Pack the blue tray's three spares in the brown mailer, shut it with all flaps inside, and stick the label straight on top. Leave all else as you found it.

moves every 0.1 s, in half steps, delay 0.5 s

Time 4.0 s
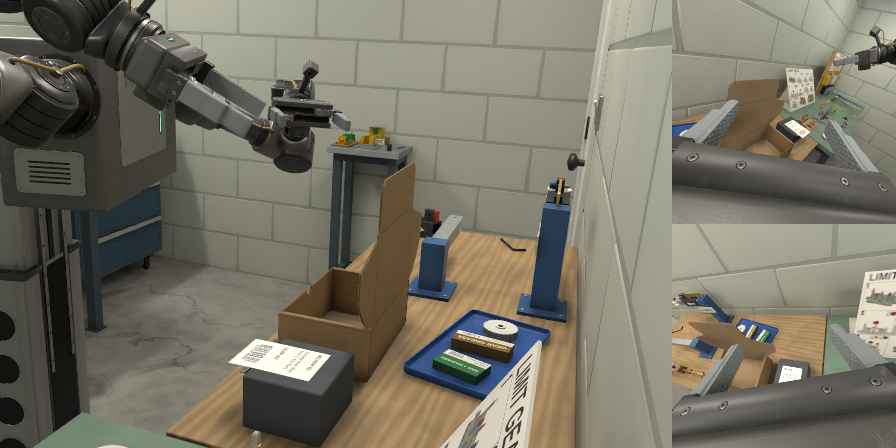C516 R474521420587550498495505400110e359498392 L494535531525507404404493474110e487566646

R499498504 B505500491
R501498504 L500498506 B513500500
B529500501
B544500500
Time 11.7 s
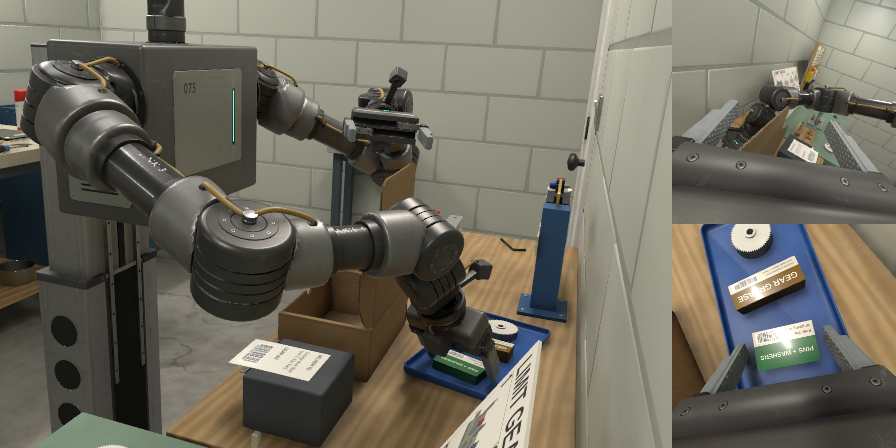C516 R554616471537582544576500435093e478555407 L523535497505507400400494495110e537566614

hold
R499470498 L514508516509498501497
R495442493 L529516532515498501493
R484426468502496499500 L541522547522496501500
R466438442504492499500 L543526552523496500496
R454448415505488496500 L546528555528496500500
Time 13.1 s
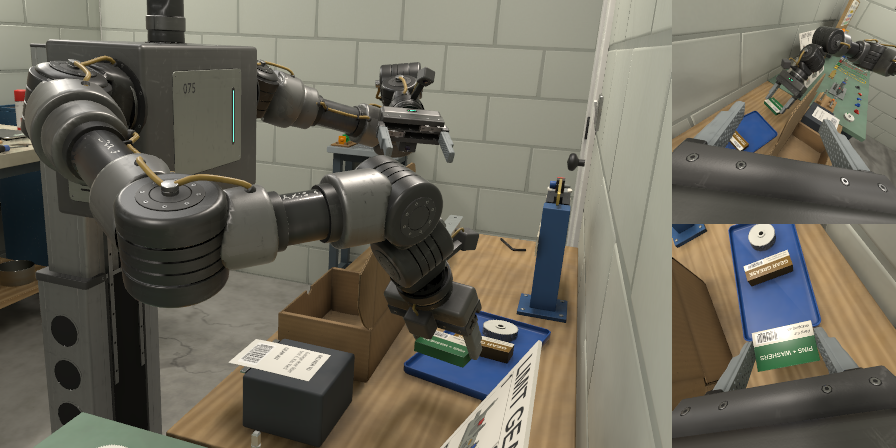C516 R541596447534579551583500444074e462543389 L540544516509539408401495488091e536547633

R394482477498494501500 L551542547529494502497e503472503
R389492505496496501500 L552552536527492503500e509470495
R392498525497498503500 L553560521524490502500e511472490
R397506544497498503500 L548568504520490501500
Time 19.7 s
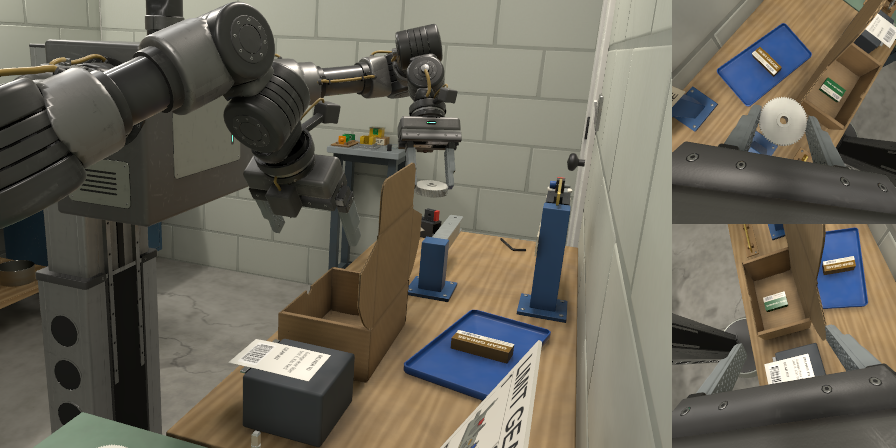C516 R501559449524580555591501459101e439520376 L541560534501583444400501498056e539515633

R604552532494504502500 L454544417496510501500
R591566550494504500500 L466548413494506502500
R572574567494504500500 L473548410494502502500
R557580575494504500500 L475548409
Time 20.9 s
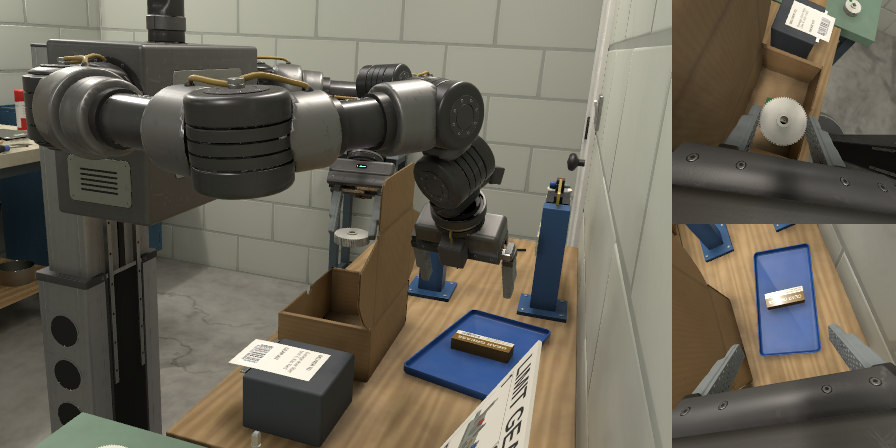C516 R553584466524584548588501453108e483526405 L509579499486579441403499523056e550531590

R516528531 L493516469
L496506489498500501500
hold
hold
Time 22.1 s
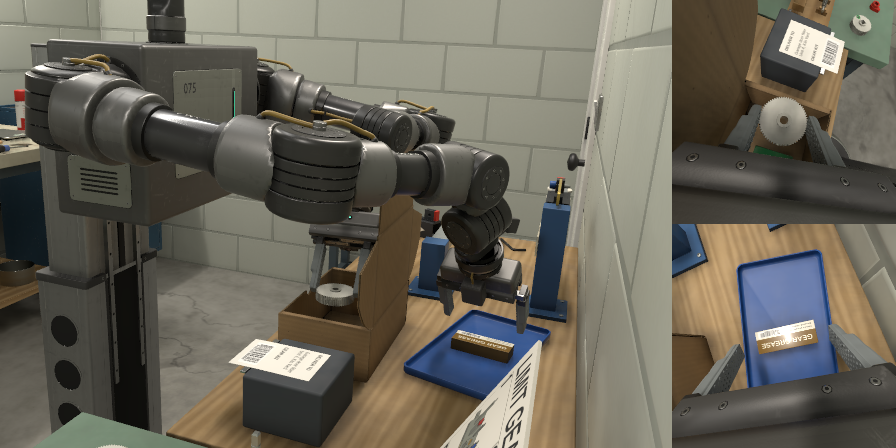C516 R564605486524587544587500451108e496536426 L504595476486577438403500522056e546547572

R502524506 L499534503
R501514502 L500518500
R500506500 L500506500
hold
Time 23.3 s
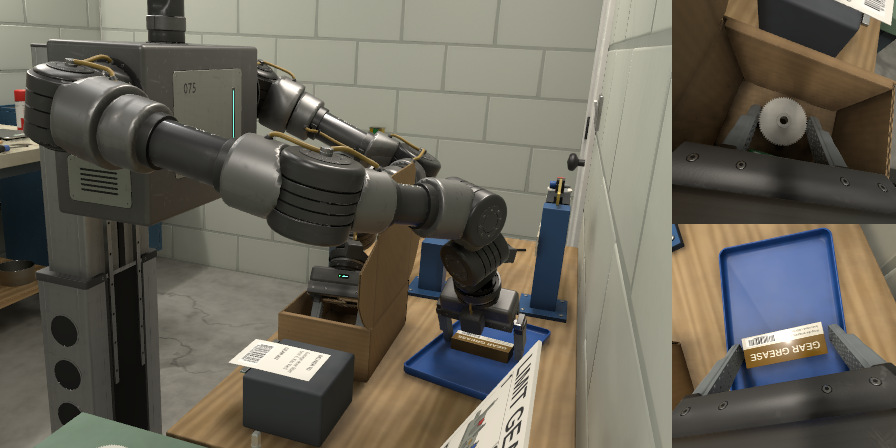C516 R566617489525587544587500451095e496542429 L504616476486577437403500522066e541563576

R483414476502502499500 L501408502
R466414455506502498500 L502408510500500500494
R454418438508502497500 L510418539500498500500
R451422431508500497500 L519434570502494499487
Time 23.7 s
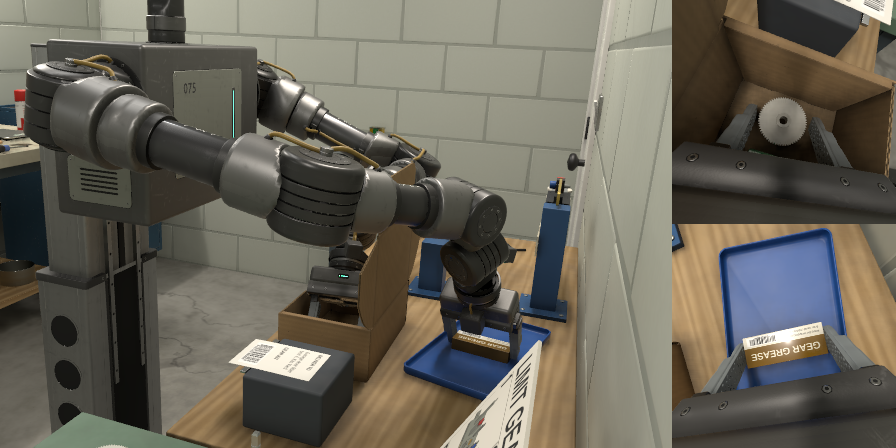C516 R566616489524587544587500451093e496541429 L504615476485577437403500522066e542562576

R449426431508500497500 L527454597502492499500e520448589
R450424433509502495500 L529466609500492500494
R448424430509502495500 L532474616501492502500
R448424429508500497500 L531474612503492501494
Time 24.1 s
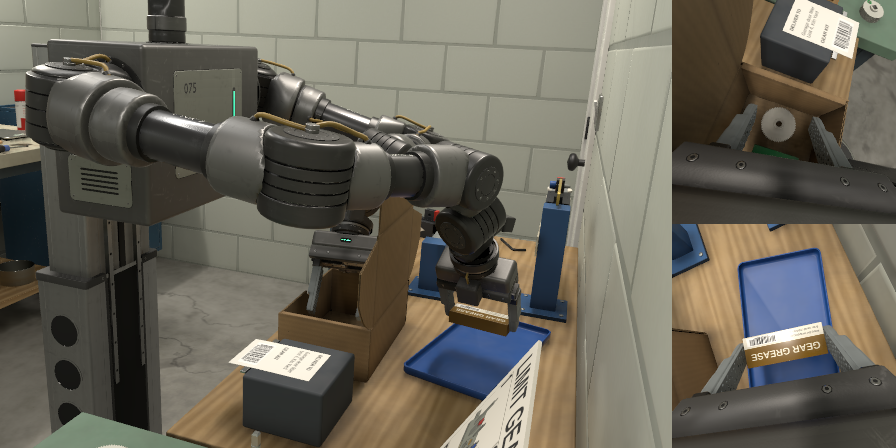C516 R560599481527585546587500450093e491533416 L505597479486576437402500522060e546549575

R448424429508500497500 L533472612502490499500
R447424430508500497500 L534468611502490499497
R443426432508500497500 L540464609504490500500
R438426436508500497500 L545458605506490500500
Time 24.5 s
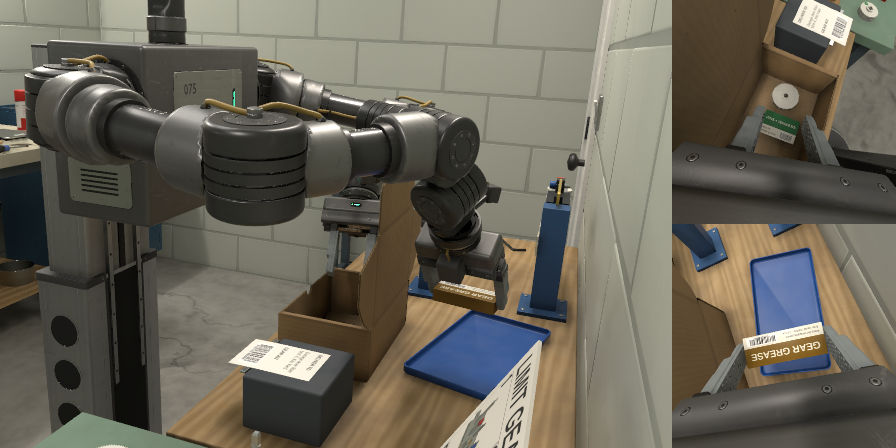C516 R551584467530582549586499449093e478528400 L510589499490577436401500516047e549540596

R425436442506496498500 L551452598508488499500e455442608
R412446453504492499500 L552448589508488499500
R399462469500488500500 L546452573509490501500
R390476485498486501500 L536464557507494502500
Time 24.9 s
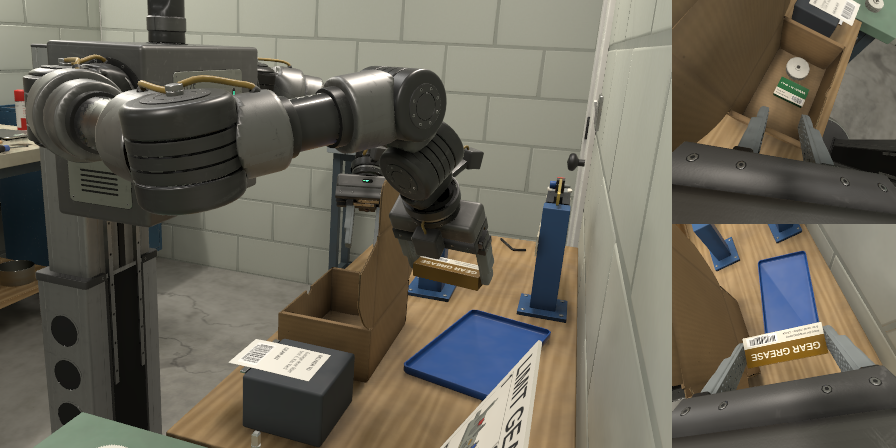C516 R540569454532578553586500449093e464522388 L517583521494578437400500509038e544534621

R386490502494482502500 L521480533504496500500
R384504515493480505500
R393520533489480506500
R408536551488482509500 L502500499
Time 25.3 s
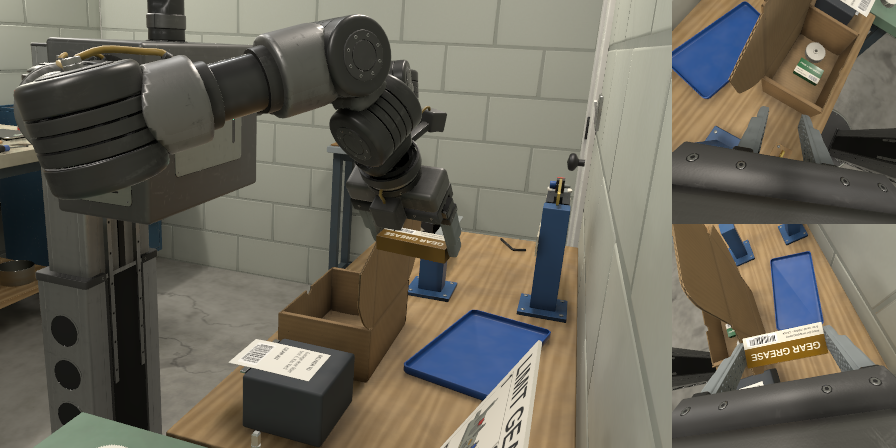C516 R524559444531577556588500452093e447518379 L527574539499581441400500502038e535524640

R440556569486486507500
R475568582486492507500e572508522
R510574584488498507500
R530572583488502507500
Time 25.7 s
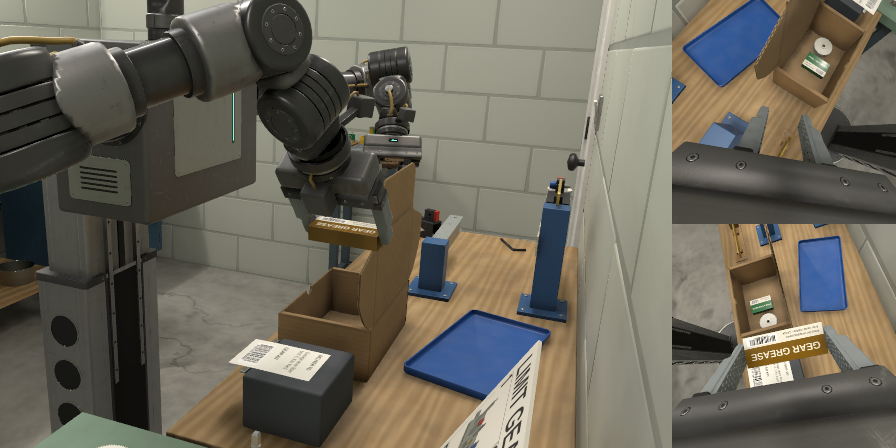C516 R502558446523580555593499463093e435517375 L529571543500582442400500500038e533522643

R541572581489504504500
R539570577488504502500
R534558564490504502500
R525544550492502503500
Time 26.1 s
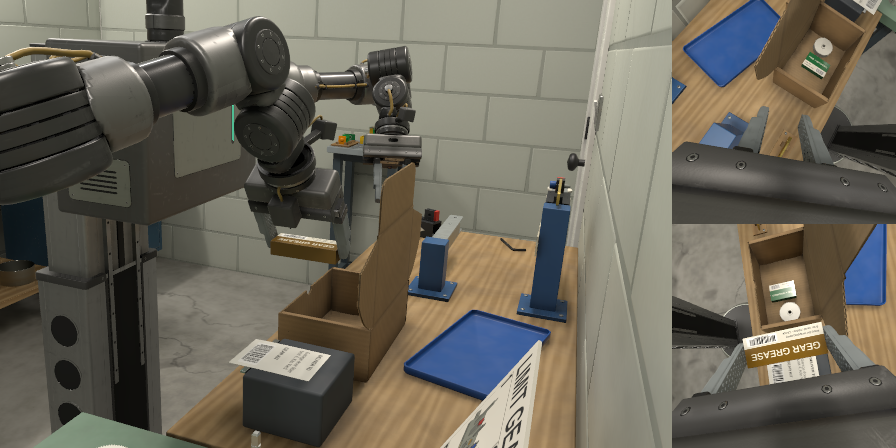C516 R495571460516586549595500468093e446519379 L529571543500582442400500500038e533522643

R514524527496502501500
hold
hold
R499498498
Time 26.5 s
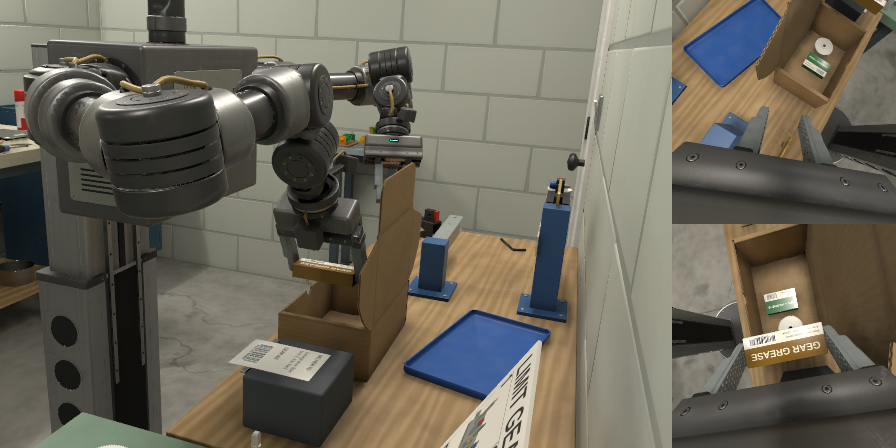C516 R502584475515590542594500466093e468525391 L530571543500582442400500500038e533522643

hold
hold
hold
R500498500
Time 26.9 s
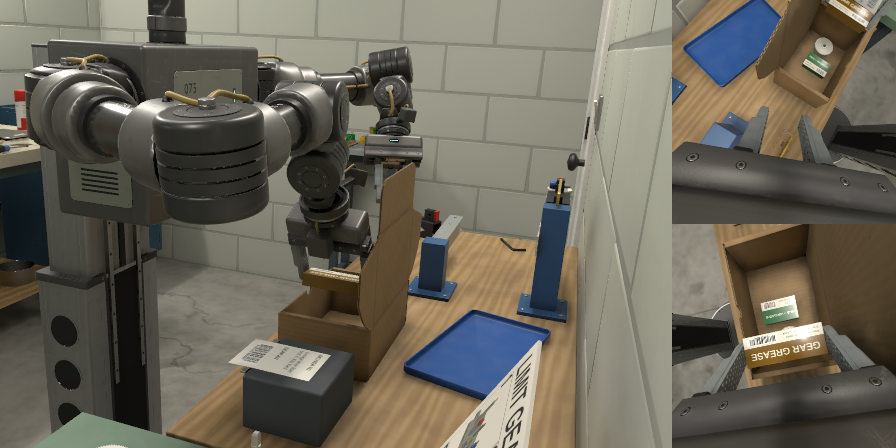C516 R504587479514591540594500465093e473527395 L530571543500582442400500500038e533522643

R500498500
hold
hold
R500528500
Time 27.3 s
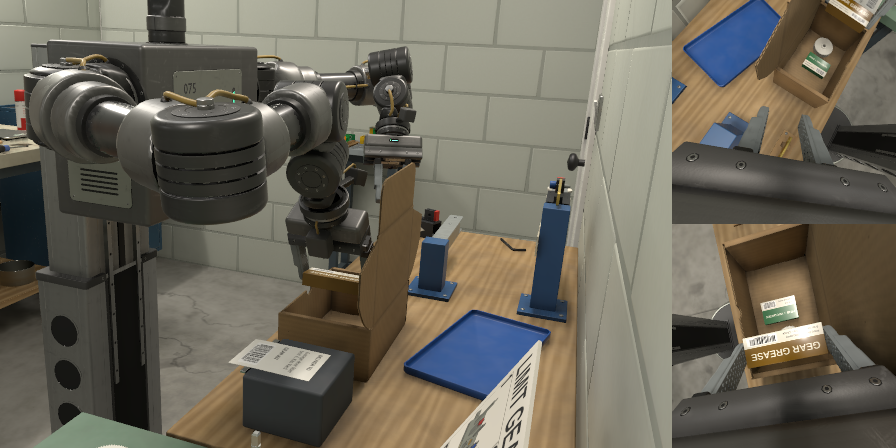C516 R504587479515591540594500465093e473527395 L530571543500582442400500500038e533522643

R500556500
R499582498
R499584498e492558503
R499580498
R498564501
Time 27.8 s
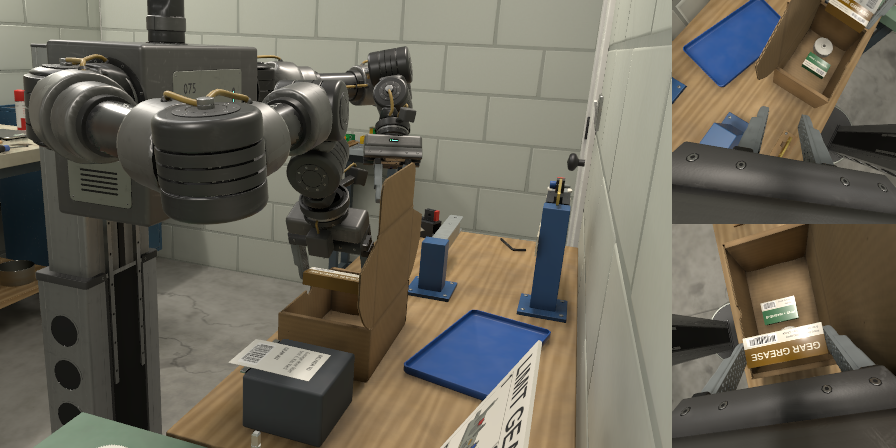C516 R504587479515590540594500465093e473528395 L530571543500582442400500500038e533522643

R498548501
R500534500498500501507
R502518499
R500506500500500500500
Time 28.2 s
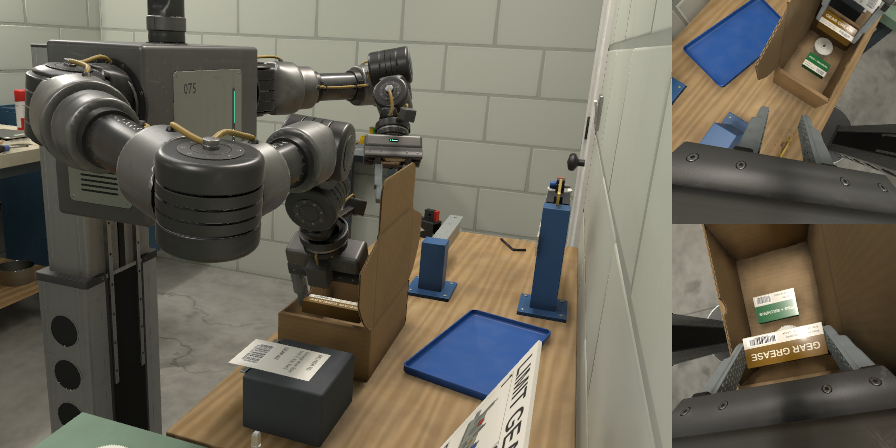C516 R504603479514591540594501465093e472539395 L530571543500582442400500500038e533522643

hold
hold
hold
R500500500
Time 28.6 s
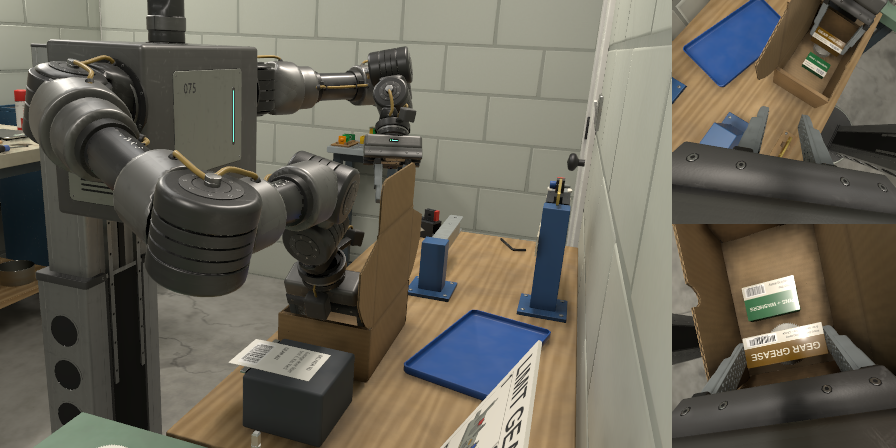C516 R504612479514591539594501465100e471545396 L530571543500582442400500500038e533522643

hold
hold
R498500501
hold
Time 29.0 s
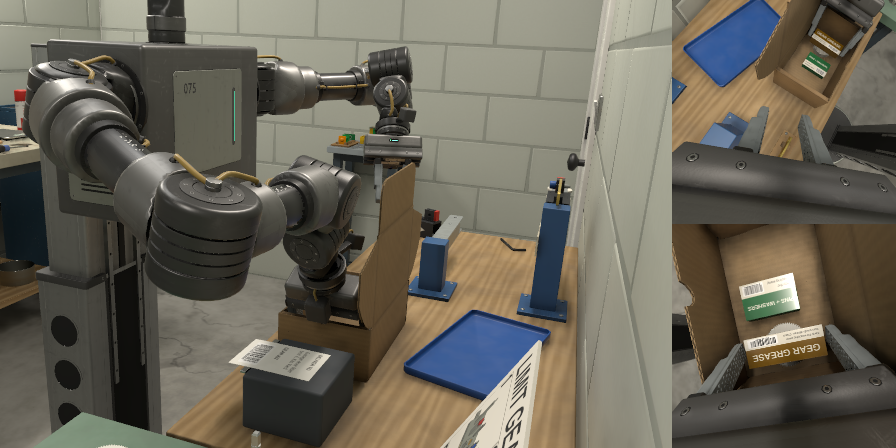C516 R504612479514591540594500465100e471545396 L529571543500582442400500500038e533522643

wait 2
R500478500
R499454498
R500432500
R500426500
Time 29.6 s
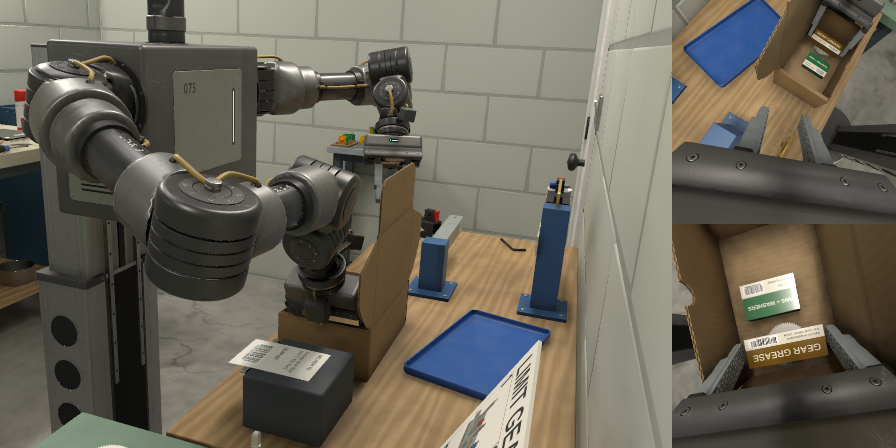C516 R504612479514591540594500465100e471545396 L530571543500582442400500500038e533522643

R501422502
R500424500
R500436500500500500500
R500454500
R500476500
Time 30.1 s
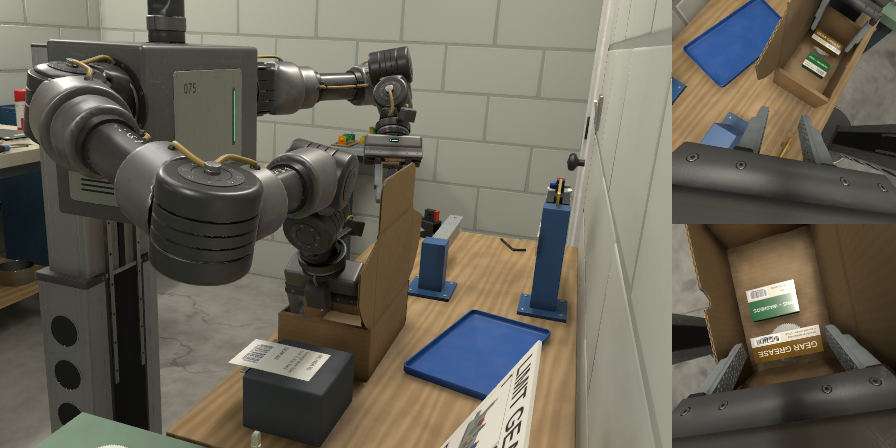C516 R504603479514591540594500465100e472537395 L530571543500582442400500500038e533522643

R500490500
hold
hold
hold
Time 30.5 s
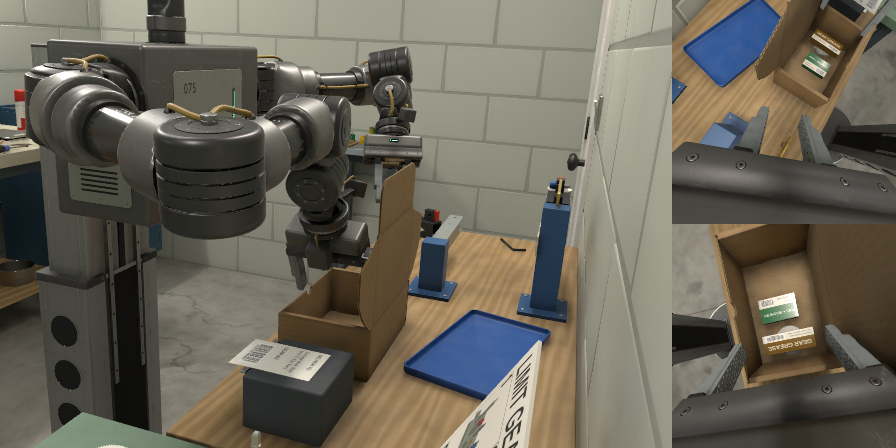C516 R504588479515591540594500465100e473528395 L530571543500582442400500500038e533522643

B497500500
B487500500
R498500501 B472500500
B458500500
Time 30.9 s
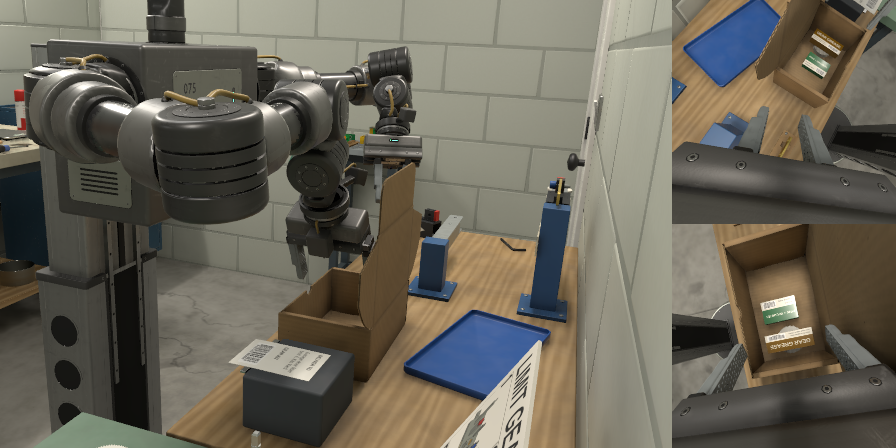C516 R504587479514591540594500465100e473527395 L530571543500582442400500500038e533522643

B447500500
B439500499
B436500499
B438500499
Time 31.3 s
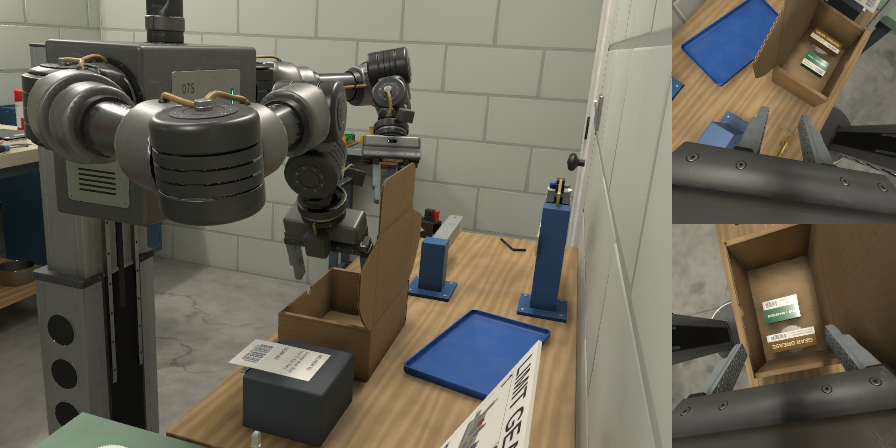C516 R500588480514591540594501465100e468527397 L526572544499582443400499500038e528522645

B442500500
B450500500
B461500500
B476500499
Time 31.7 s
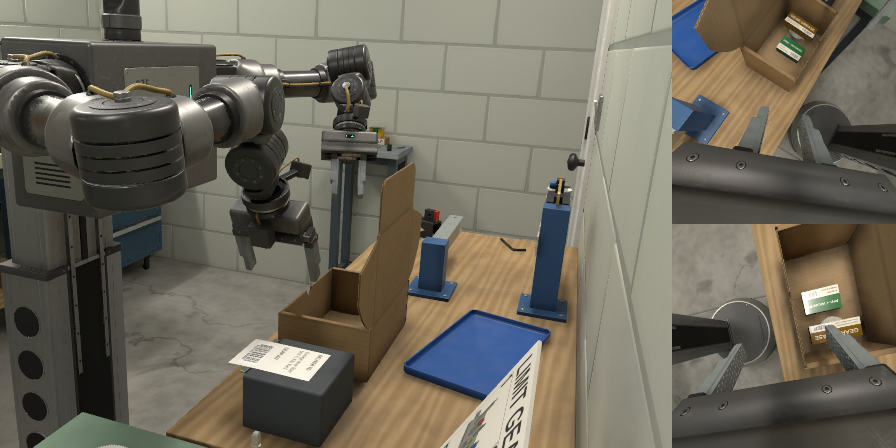C516 R476587489515591540594500465100e446527405 L502571553500582442400500500038e506522653

B490500500
hold
hold
hold
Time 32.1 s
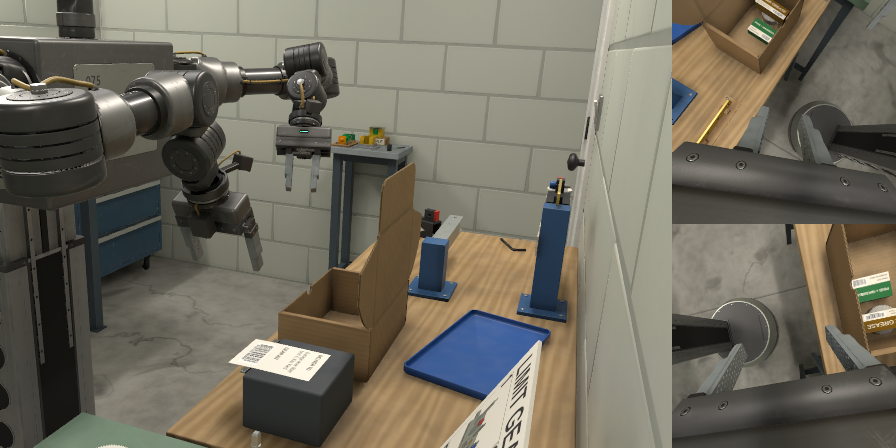C516 R456587496515591539594500465100e426527412 L482571561500582442400500500038e486522660

hold
hold
hold
hold
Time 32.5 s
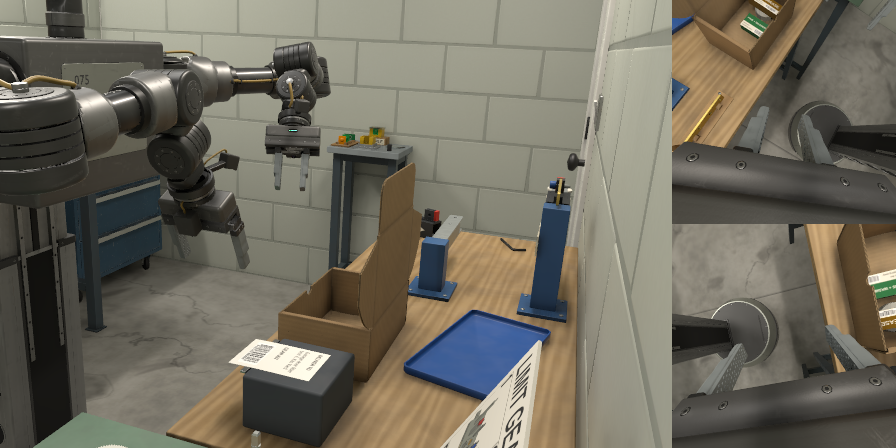C516 R455588497514591540594500465100e423527413 L481571561500582443400500500038e484522661

R523490481500500500492e492476490 L523496483502504499500
R542476463502500499481e480464482 L545490466504510499500
R565464444e477460479 L565486450504514499500
R574462436502500499470 L573486443506516500497
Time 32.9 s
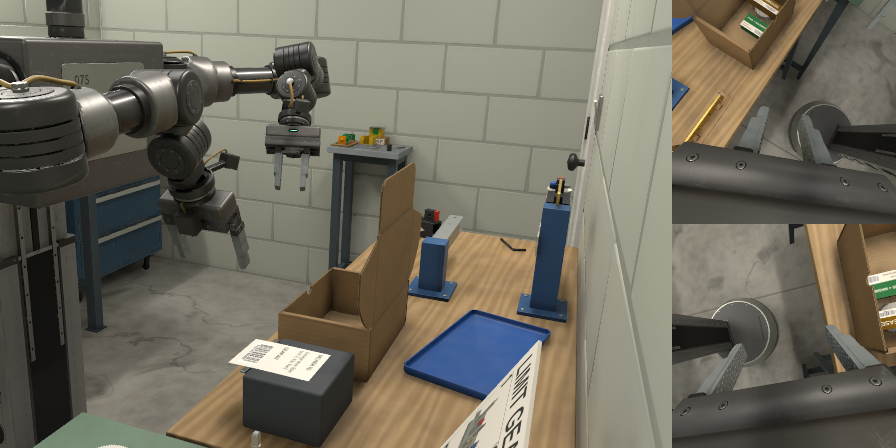C516 R454587497515591540594500465100e423527413 L480571561500582442400500500038e484522661

R581458431502500499500 L580486440506516500500
R580458434502500499488 L580484440506516498500
R578458435504500499500e500460504 L579484443506516498500e530466414
R577458433502500499489e504448511 L580482440506516498500e526448416
